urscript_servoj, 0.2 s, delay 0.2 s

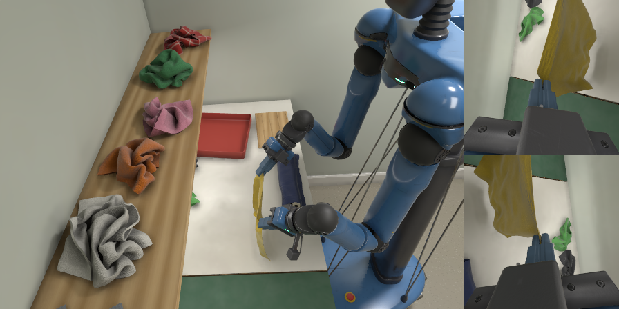R joints -35 8 136 -5 -97 -66, 473 33 1014, 65 34 -68, 72 0 69, 2. L joints 26 5 139 44 -108 -99, 475 246 1015, 63 -43 -65, -72 0 -70, 2. Torso joints 619. Base. Camera 497 844 1855, 6 -73 -68, -100 -1 -8
servoj([-0.6050, 0.1403, 2.3816, -0.0872, -1.7011, -1.1571]) # right
rq_move(250) # right
servoj([0.4594, 0.0861, 2.4303, 0.7703, -1.8843, -1.7204]) # left
rq_move(250) # left
set_torso([0.619])
set_base([0.000, 0.000, 0.0000])

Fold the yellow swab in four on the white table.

servoj([-0.5598, 0.1322, 2.2691, -0.0340, -1.6367, -1.1578]) # right
rq_move(254) # right
servoj([0.4136, 0.0782, 2.3176, 0.6927, -1.8340, -1.7568]) # left
rq_move(254) # left
set_base([0.000, 0.000, 0.0004])
